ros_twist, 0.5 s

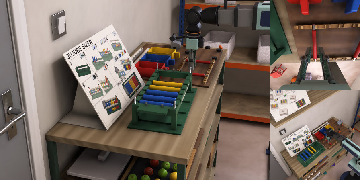R 23 -562 916, 0 0 -100, -100 -1 0, 25. Base. Camera 1658 -281 1526, -87 -29 -41, -32 95 -1

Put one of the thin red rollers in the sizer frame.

twist: {linear: {x: 0.003, y: 0.000, z: -0.043}, angular: {x: 0.00, y: 0.00, z: 0.00}}
gripper: {position: 0.025}
cmd_vel: {linear: {x: 0.000, y: 0.000}, angular: {z: 0.000}}
